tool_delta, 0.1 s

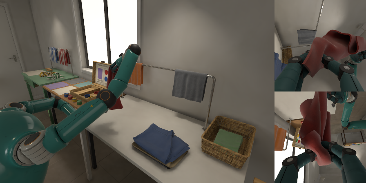R -145 219 962, -55 57 61, -75 0 -67, 0, tips 0 -7 142, 12 8 145, -12 12 147. L -214 480 981, 87 -43 22, -42 -90 -13, 0, tips 0 6 146, 12 -5 147, -12 -4 147. Base. Camera 695, 0 36 93, 100 0 0

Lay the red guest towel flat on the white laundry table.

R508495497507500505500t500523485i500479489m500475486 L507513502505504501500t500467477i500526485m500527484 B500500500
